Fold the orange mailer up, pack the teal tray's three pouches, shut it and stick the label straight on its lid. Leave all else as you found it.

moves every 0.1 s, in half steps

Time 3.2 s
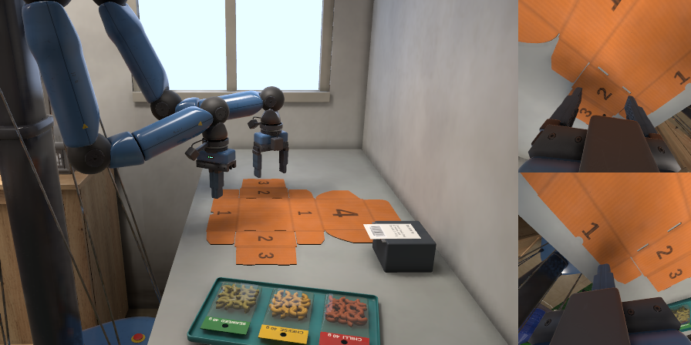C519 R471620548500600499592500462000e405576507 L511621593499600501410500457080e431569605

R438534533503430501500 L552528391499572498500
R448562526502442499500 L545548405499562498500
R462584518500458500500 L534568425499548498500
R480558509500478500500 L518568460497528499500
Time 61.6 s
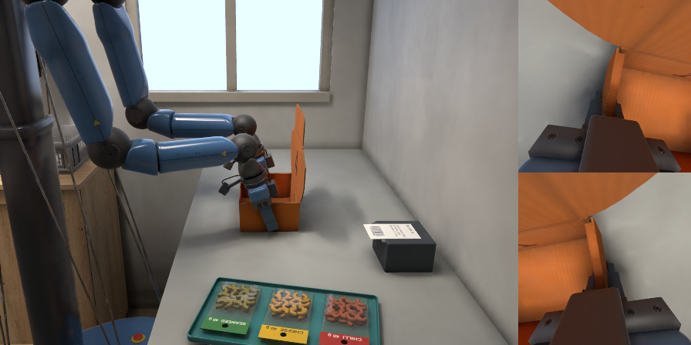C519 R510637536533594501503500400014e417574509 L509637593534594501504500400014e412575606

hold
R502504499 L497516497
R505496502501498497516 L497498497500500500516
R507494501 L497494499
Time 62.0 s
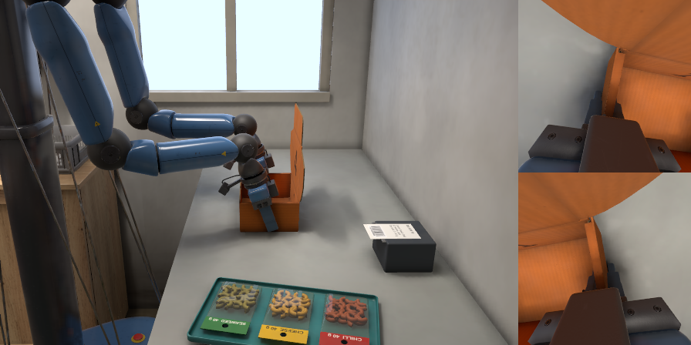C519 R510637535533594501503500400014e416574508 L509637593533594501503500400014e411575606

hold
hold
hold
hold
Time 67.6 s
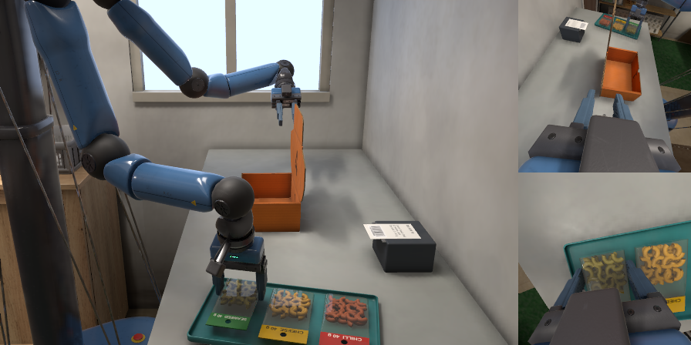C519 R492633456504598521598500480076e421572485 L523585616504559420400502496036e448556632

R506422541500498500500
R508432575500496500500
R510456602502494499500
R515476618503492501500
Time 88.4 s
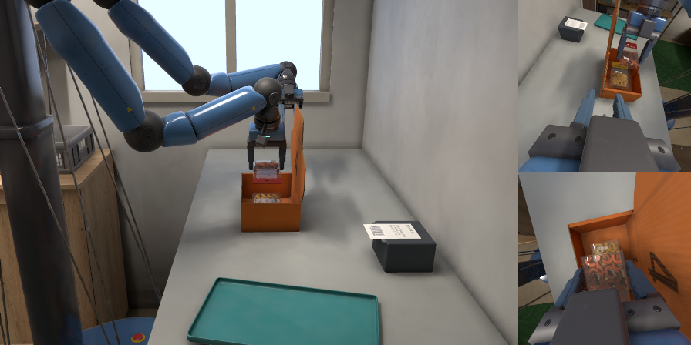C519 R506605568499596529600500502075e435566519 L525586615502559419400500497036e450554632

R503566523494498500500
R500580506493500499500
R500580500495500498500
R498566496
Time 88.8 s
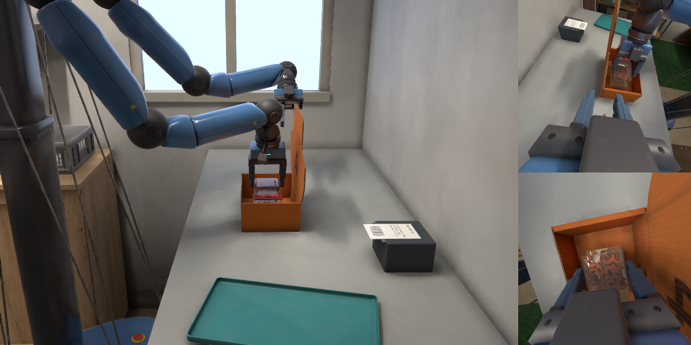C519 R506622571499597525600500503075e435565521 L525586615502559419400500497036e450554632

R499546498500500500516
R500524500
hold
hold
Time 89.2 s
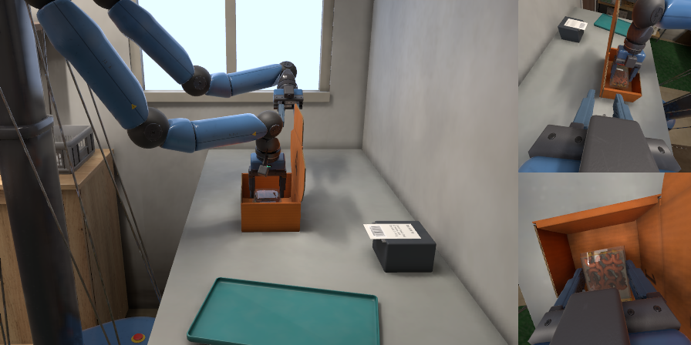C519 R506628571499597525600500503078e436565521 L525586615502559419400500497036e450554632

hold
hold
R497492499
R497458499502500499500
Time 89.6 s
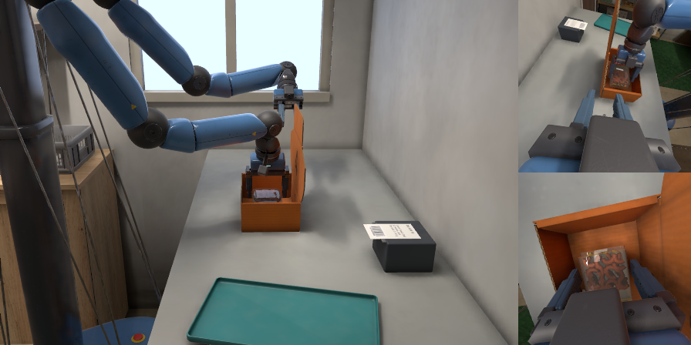C519 R506628571499597525600500503091e435565521 L525586615502559419400500497036e450554632

R498422496506500500500
R489402474515500500500
R478398448522500501500
R479406424526500500500
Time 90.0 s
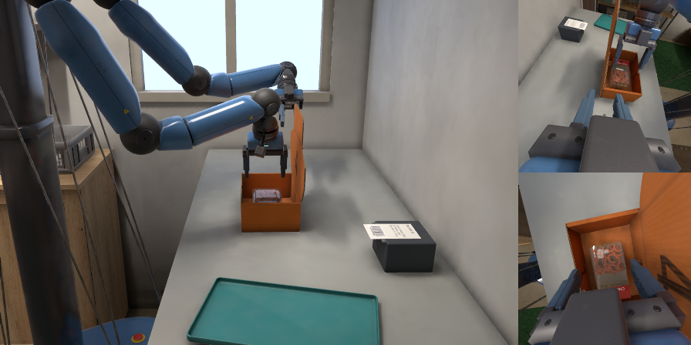C519 R504608565500594535600499503091e431568515 L525586616502559419400500497036e450554632

R489416407526498500500
R504424401526498500500
R518430399528500499460
R531434398529498497460
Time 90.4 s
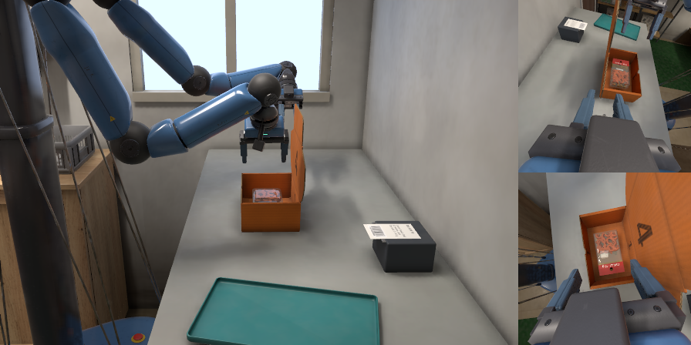C519 R505591544500585553600498503091e430570505 L525585615502559419400500497036e450554632

R540436399530498494460
R549440399532498489500
R559448404533498486460
R572468418525500498465
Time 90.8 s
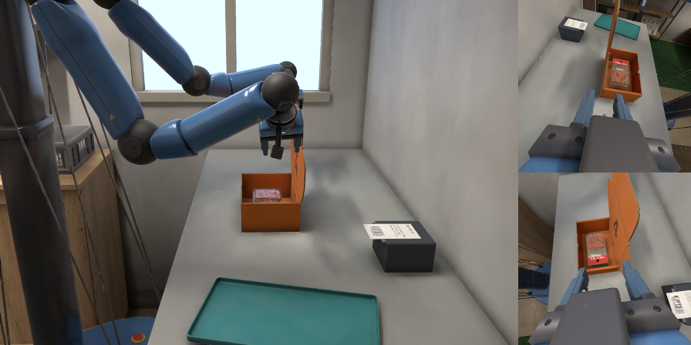C519 R516578522505569572599490503057e439565493 L525586615502559419400500497036e450554632

R582486433516500513500
R561494459508498514500
R524498485
hold
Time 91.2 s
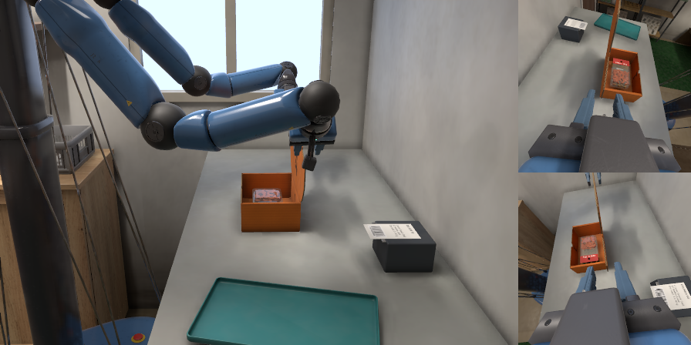C519 R528576512499563578600497504036e452555486 L525586615502559419400500497036e450554632

hold
R496498502500502500500
hold
hold
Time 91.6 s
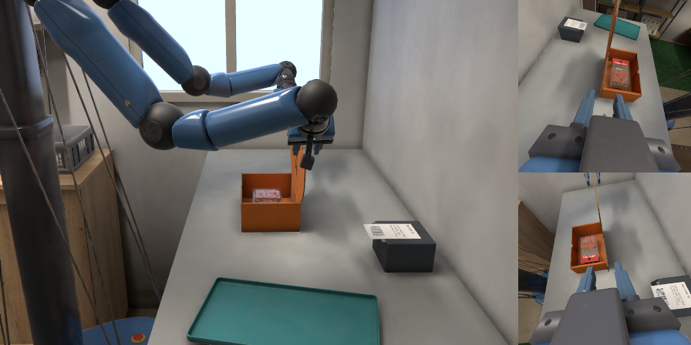C519 R527576513500563578600497503036e452556486 L524585615502559419400500497036e450554632

L499498498
hold
hold
hold
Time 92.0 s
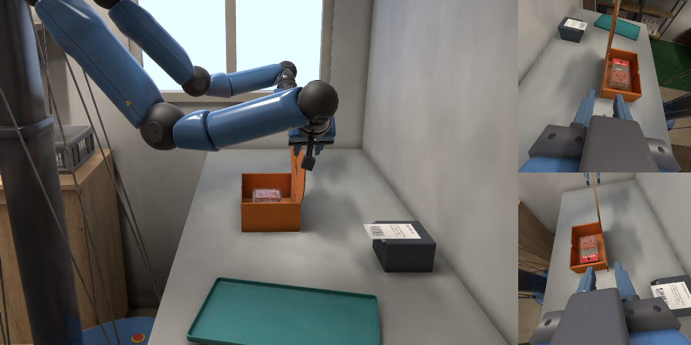C519 R528576513500563578600497503036e452556486 L525585615502559419400500497036e449554632

R500506500e500506500 L498506501e498508501
R500520500e500520500 L500520500e498520501
R500530500e500530500 L500530500e500532500
R500528500e500530500 L502528499e500532500
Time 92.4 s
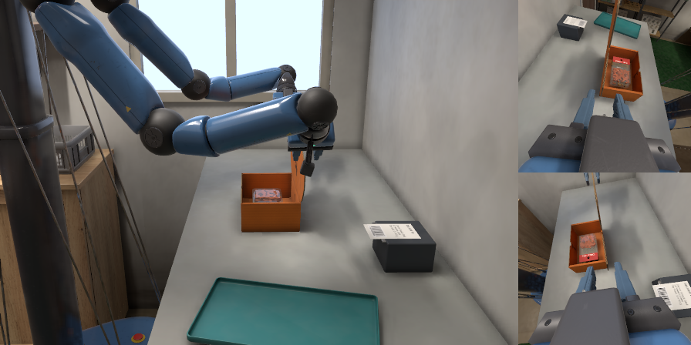C519 R528580513500563578600497503036e452559486 L524589615502559419400500497036e449558632

R500516500e500518500 L500516500e500520500
hold
hold
hold
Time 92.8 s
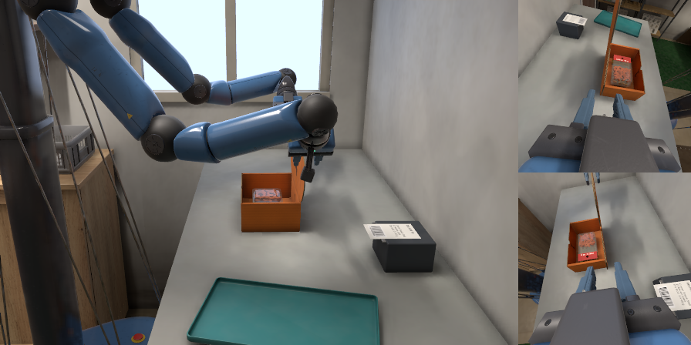C519 R528582513500563578600497503036e452562486 L525591615502559419400500497036e449561632

hold
R500506500 L501504497
R503536503499498503500 L503524477501498497500
R505564511497498503500 L503542455
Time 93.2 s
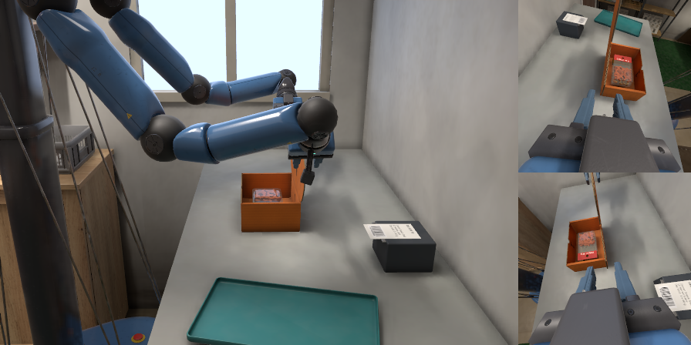C519 R528585513499563577600498503036e452562487 L525594613503559419400501497036e449562631

R503566533497498503500 L502542447499498498500
R499556550 L500534454
R498546553 L501520476
R498536546499500498470 L500504494500500500471
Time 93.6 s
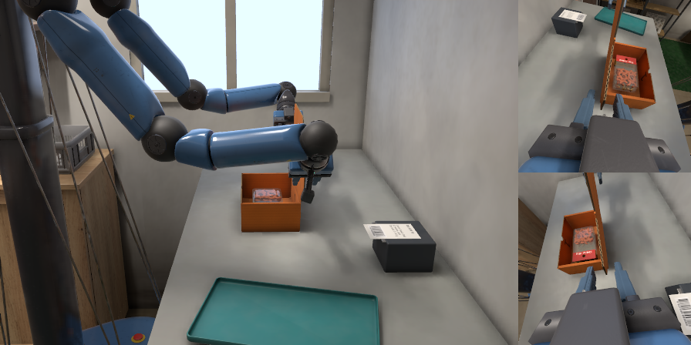C519 R528598522497564577600499504036e451563491 L525601604504559419400501496036e447564626

R498520527
R499506507
hold
hold
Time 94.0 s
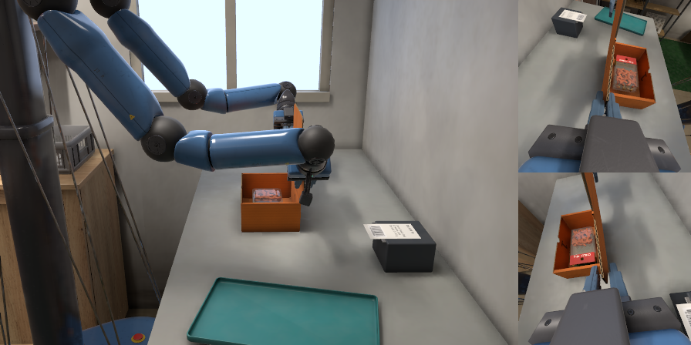C519 R528601526497564576600499505014e450564493 L525601604504559419400501496007e447564626

L500500500500500500497
hold
hold
R498498501500504500500 L498500501500496500500
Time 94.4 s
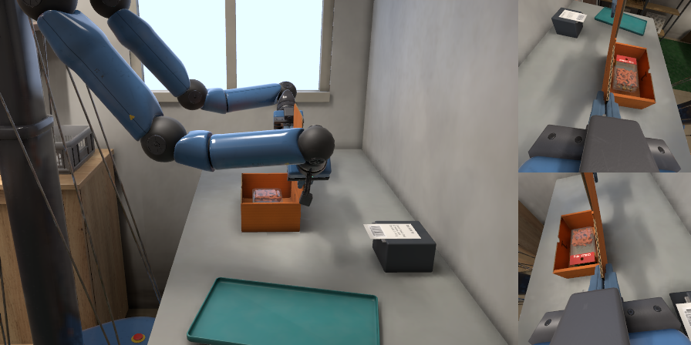C519 R528601525498564576600499504007e450564493 L525601604504559419400501496006e447564626

R492500501500520500500 L491500499500482500500
R484500502500536500500 L483500496500464500500
R474500506500554500500 L475502491500444500500
R469500509502570499500 L469502487500430500500
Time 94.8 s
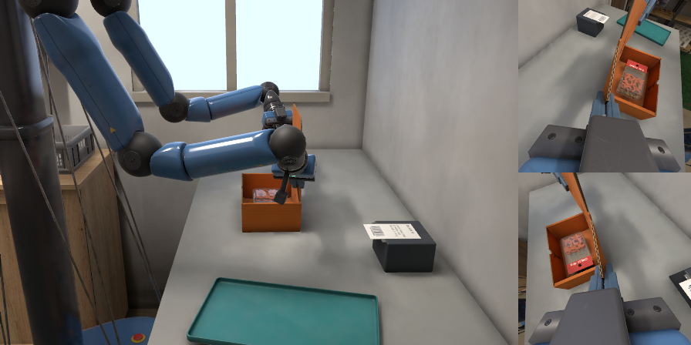C519 R525601526523564573596499471007e437573494 L522601603530559425407501464006e432573622

R466500517502578499500 L466502482498422501500
R467500525500582500500 L469502474498418501500
R472502527502582499500 L475502471499418498500
R479502528502576499500 L481502471499424498500
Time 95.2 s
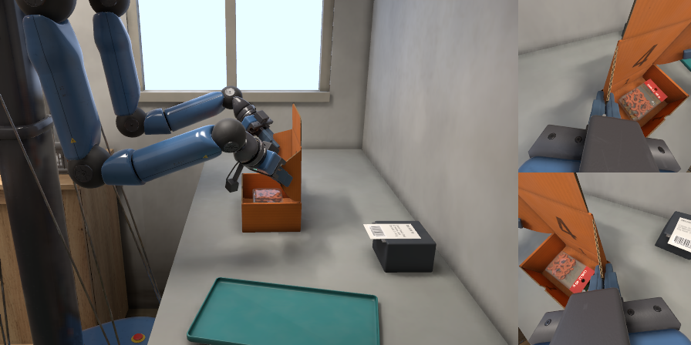C519 R518601530561564547562499421007e407582501 L515601599568558456445501417006e402583611

R486500528502570499500 L486502471498430501500
R492500527502562499500 L493502473498438501500
R494500526502556499500 L496502476499442498500
R495502524501552497500 L496504476498446496500
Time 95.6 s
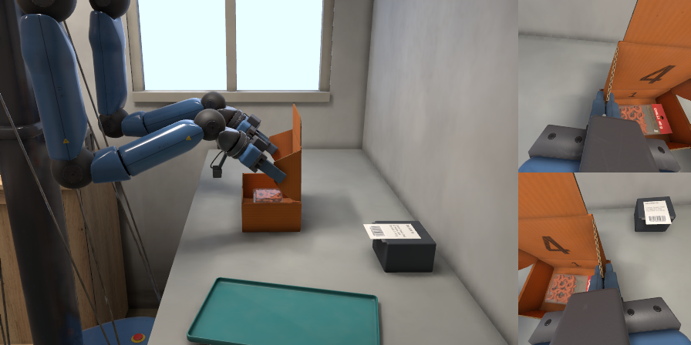C519 R515601535576563514519499402007e397583502 L513601593581558491489500401006e388583609

R492504523502546490500 L494506476498452490500
R490508517503536481500 L490510482499464481500
R483516507504516468500 L486516493500484470500
R480520498502498462500 L480520500502502462500
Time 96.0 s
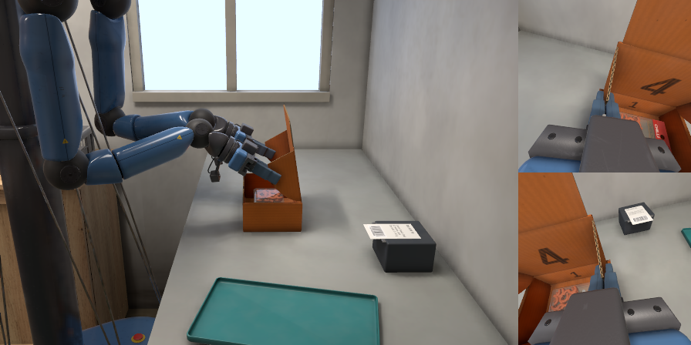C519 R513603538586551499498501400007e393583500 L511603591589545509510499401006e384582612

R479520496499492466500 L479520502503508466500
R486518497498494470500 L485518500505506470500
R488518498500494474526 L489518500504506474500
R493514499500496485500 L493514499500504485500
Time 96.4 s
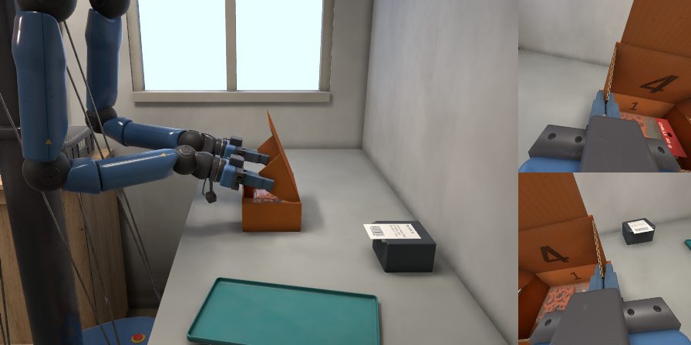C519 R509607537596528504504500400007e385582495 L507607591598521504504500400006e376581615

R496508500500498496500 L497508499500502496500
R500502500
L500502500
hold
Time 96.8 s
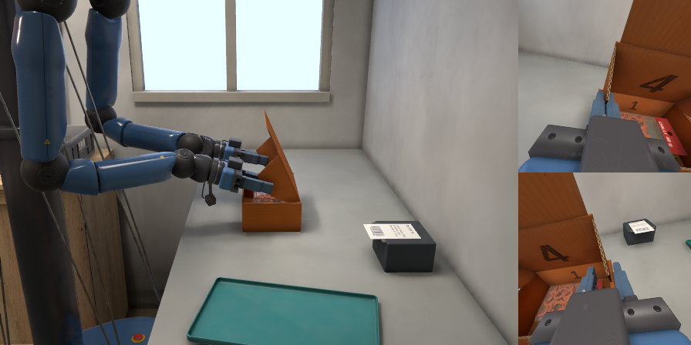C519 R509608537596527504504500400033e384582494 L507607591598520504504500400006e376581615

R496498500
R452484499
R407468500498500501538 L500502500500500500500
R418438511485496500500 L496506502501500493500
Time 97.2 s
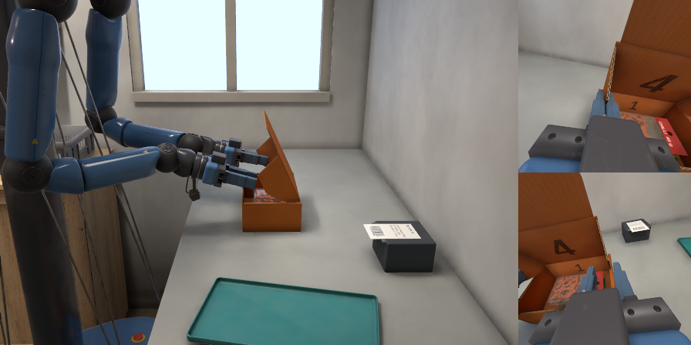C519 R496603537596528504505498400033e378580488 L507608591598519504504500400006e376581615

R454408526472494501500 L494512502503500486500
R479392539465490504500 L493518505502500484500
R490386548462484507500 L493522503499502483500
R497384555461480510500 L496514500501502487500
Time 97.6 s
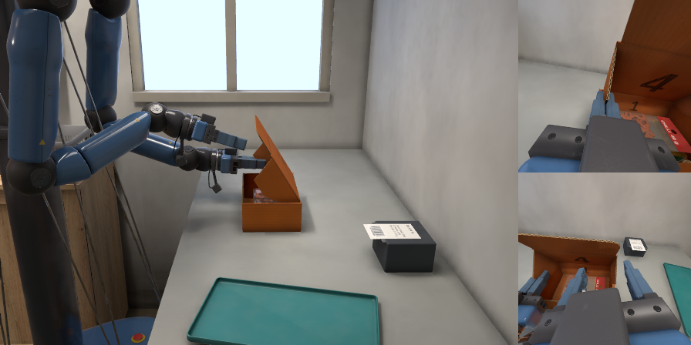C519 R491579546594532505515472405071e381581486 L505610591600506503503501400006e376581615

R504386561461478510500
R515390567462474512500
R528398571460472514500
R539414573457468516500
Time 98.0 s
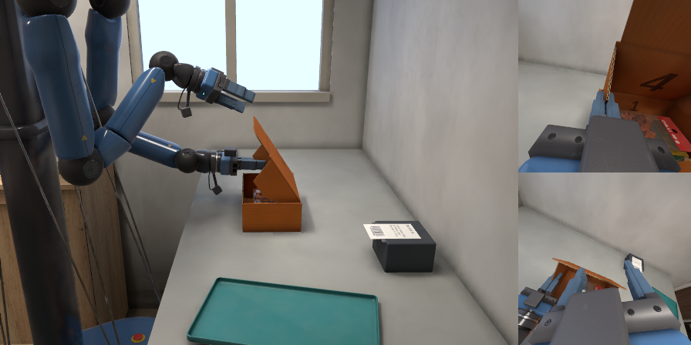C519 R494558559590542511533451419071e400583506 L505611591600505503503501400006e376581615

R546436569449460519500
R547468556445458525500
R545498540445462530500
R542528522447464533500
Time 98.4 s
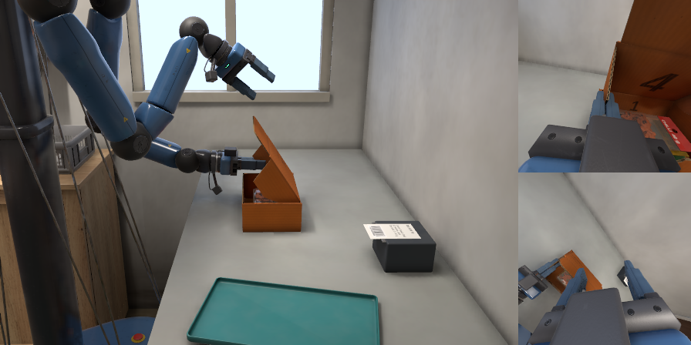C519 R505551573573566514566435463071e423575528 L505611591600505503502501400006e376581615

R540552507448466537500
R535570501453468539500
R528582499460472539500
R516564498475480528500
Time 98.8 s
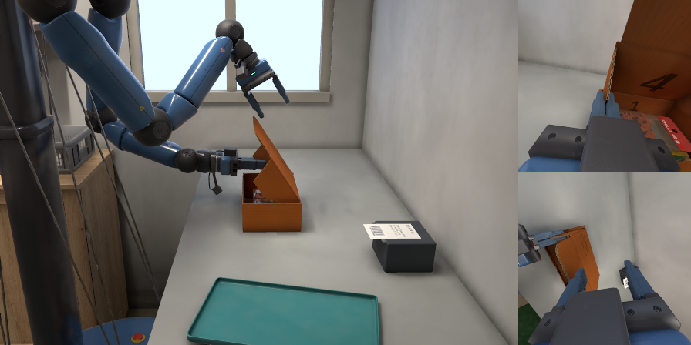C519 R512565573552586504586449498071e435567533 L505611591600505503503501400006e376581615

R506528498
R499504498498498501500
hold
hold
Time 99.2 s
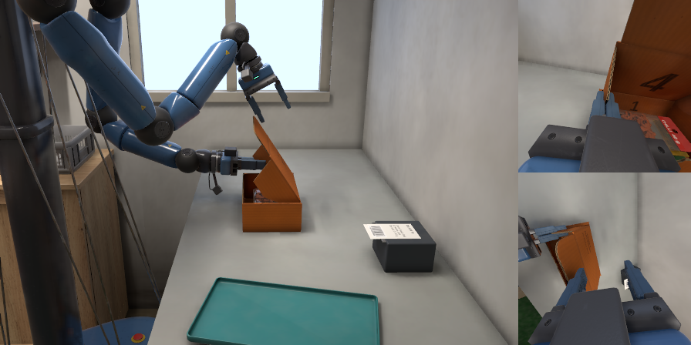C519 R512568573547588502588453504071e436567533 L505611591600505503503501400006e376581615

R496506500500502500500
R486516497500504500500
R477524497501504502500
R471528497500502506500
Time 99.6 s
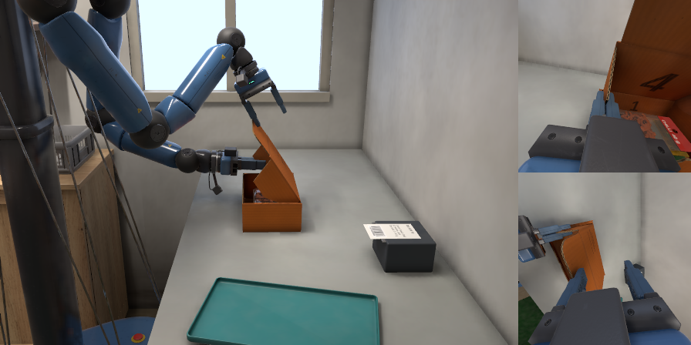C519 R509571572547588501588453502070e433569532 L505611591600505503503501400006e376581615

R471534499499500509500
R476542499500500511500
R483550501500500511500
R491554499499500509500
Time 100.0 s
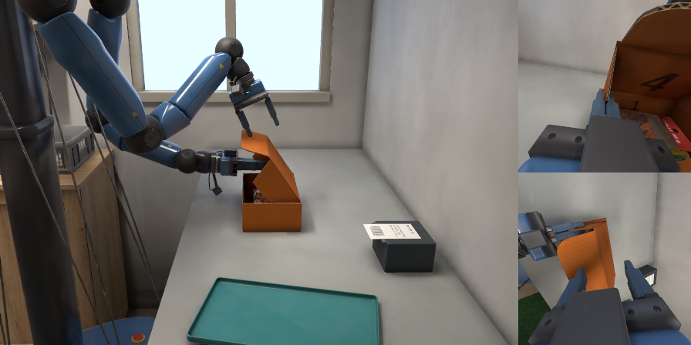C519 R504581572539592501592461502071e430571530 L506611591600505503503501400006e376581615

R502554499499500509500
R508552499499500509500 L500498500499500498500
R515544500499500509500
R519536499500500506500
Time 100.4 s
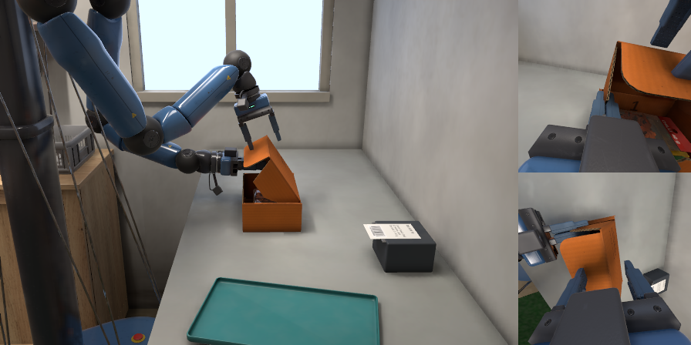C519 R506590572532595500595468502071e430571528 L506611591600505503502501400006e376581615

R520528500500500504500
R519522499500500504488
R508518499
R489514500 L500500500500500500526
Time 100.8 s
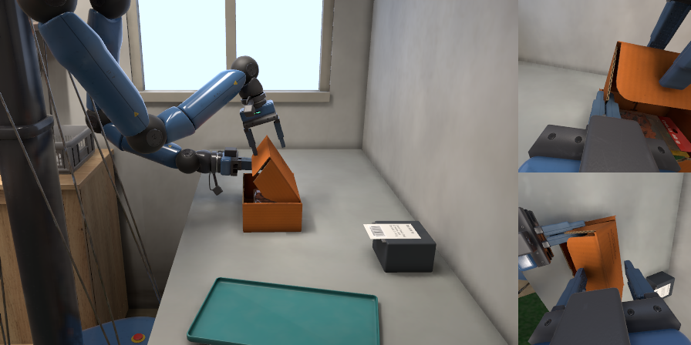C519 R508594572529596501596471502071e432571528 L506611591600505503502501400006e376581615

R485512500
R493506499
hold
L500500500
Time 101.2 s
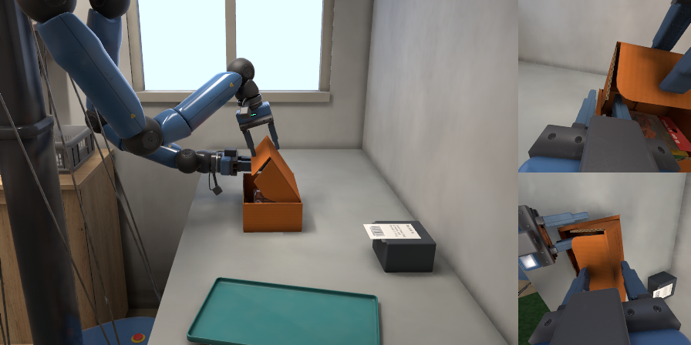C519 R506595572530595501595470502059e430572528 L505611591600505503502501400032e376581615

hold
hold
L467498499
L415496499
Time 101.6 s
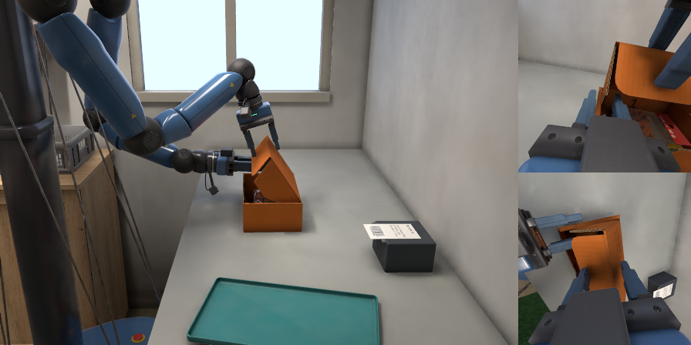C519 R506595572530596501596470502059e430572528 L503611591600505502502501400032e374580617

L415496536498484505500
L458500591495460513500
L498506624490448522500
L519512633484444528468
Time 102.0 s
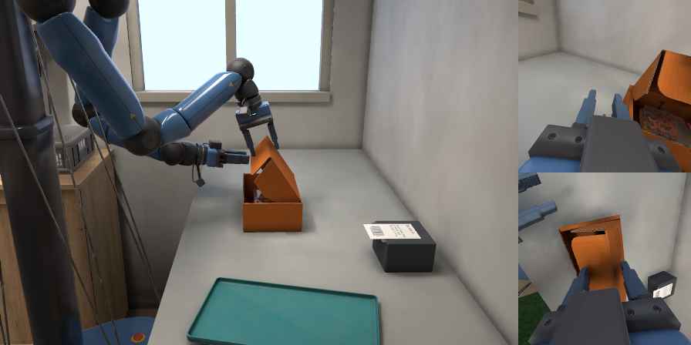C519 R505595572530595501595470502059e430572528 L492611611594518530531497405032e365577620

L540514616479450533500
L561518587474462537500
L578522563470472537500
L598524537468482537500
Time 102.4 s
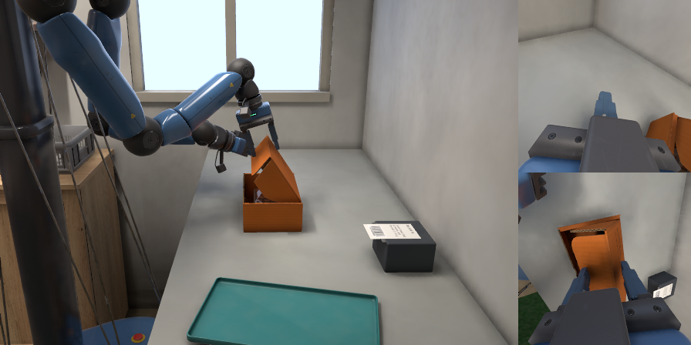C519 R506595572530595501595470502059e430572528 L506616629574549546556491418000e379582611

L613526511467494540500
L616526486463514541500
L608524468460532539500
L591520449457542533500
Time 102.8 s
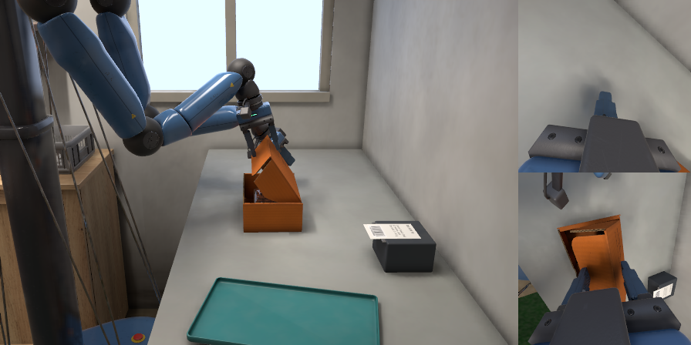C519 R506595572530596501595470502059e430572528 L530622625560578518548484414000e412581609

L572514433459546530500
L549510421459550526500
L530506407457554522500
L509502398458554518500
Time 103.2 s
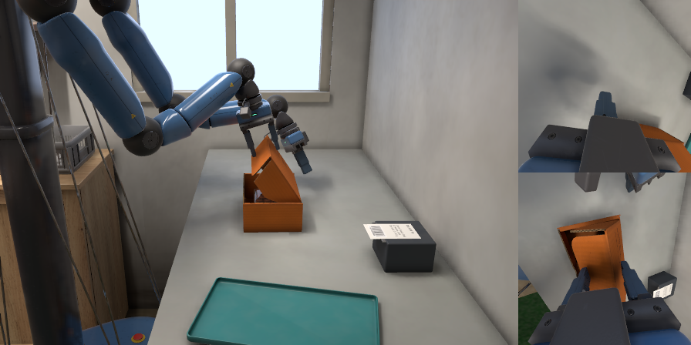C519 R506595572530595501595470502059e430572528 L540623606542586471517461409000e435573613

L498498397457552516500
L490500404456546519500
L488500414459538521500
L483510429468524522500
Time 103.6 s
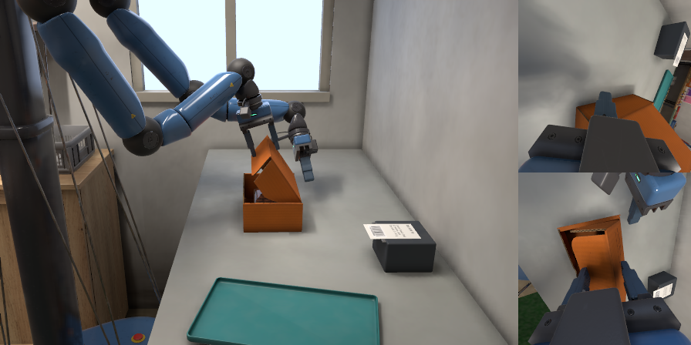C519 R506595572530595501595470502059e430572528 L539623586515575436497436423000e450563615

L480520443481514521500
L481526449486510519500
L486520462489506515500
L492510482
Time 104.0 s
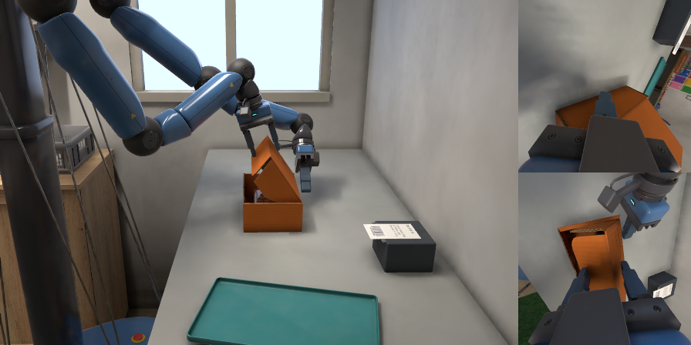C519 R506595572530595501595470502059e430572528 L536627577502569428501428431000e462552614

hold
hold
hold
hold
R502500499499500498488 L494500502500498500500
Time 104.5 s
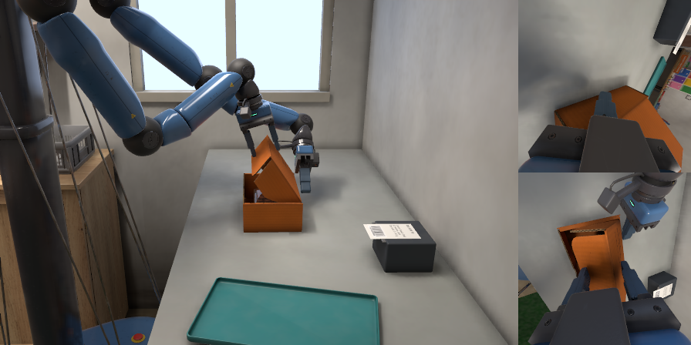C519 R506595572530595501595470502059e430572528 L535628577502570428502428430000e463552614

R500502500 L488500503
R493510499501498491500 L483500501500498500500
R487518499500496485500 L485498500
R478528499500498480500 L488500498
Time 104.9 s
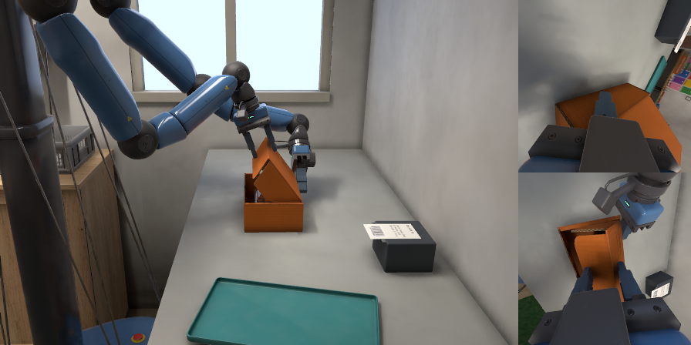C519 R505597572536593501593464503048e426574526 L532628577503570428503428430000e456559613

R476536499501500476500
R480540498500500474500
R482540499501498476500
R487538499500498480500
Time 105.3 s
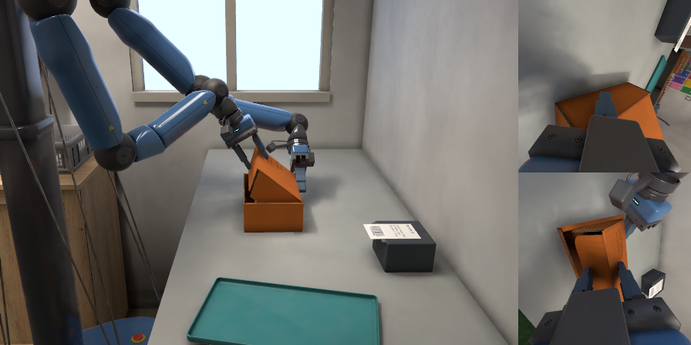C519 R500604572552585502585448503047e414579518 L532627577503570428502428430000e455559613

R491534499500500485500
R494530500499500487500
R496526500500500494503
R488516498500500520500
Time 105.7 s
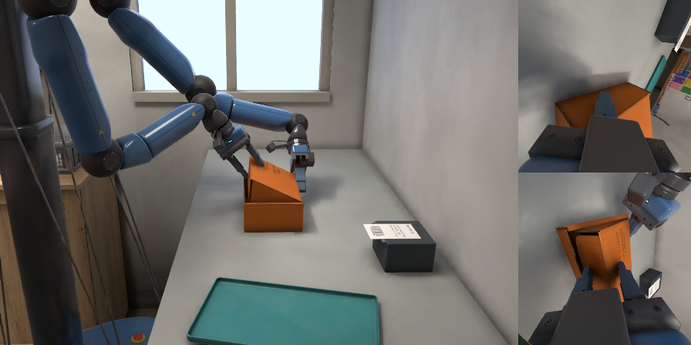C519 R498610572560580502580440503047e408581514 L532627577503570428502428430000e455559613

R482504499498500546500
R477500501497500560500
R474504500498500562500
R478514499499500550500
